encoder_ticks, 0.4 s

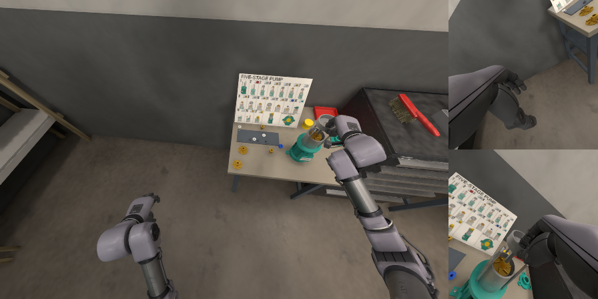R joints 3 46 115 8 -62 45, 543 -499 1061, 41 -18 -90, 83 -34 44, 0, tips 15 42 123, 21 54 125, 5 54 125, -12 43 56, -28 40 51. L joints -15 -8 140 -7 -88 -9, 346 262 915, -1 6 -100, -100 2 1, 59, tips 15 -10 125, 24 -84 126, 5 -84 125, -14 -85 122, -36 -84 109. Torso joints 478. Base. Camera 225 -9 1574, 48 -7 -87, -14 -99 0
2081,2573,3359,2135,1346,2555,0,15,42,123,21,54,125,5,54,125,-12,43,56,-28,40,51,1878,1960,3641,1972,1043,1949,59,15,-10,125,24,-84,126,5,-84,125,-14,-85,122,-36,-84,109,478,0,0,2048

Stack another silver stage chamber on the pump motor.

2074,2561,3351,2118,1364,2556,0,21,76,104,19,33,115,5,34,112,-12,42,56,-27,39,51,1878,1959,3640,1971,1043,1949,60,15,-9,125,24,-84,126,5,-84,125,-14,-85,122,-36,-84,109,478,0,0,2048
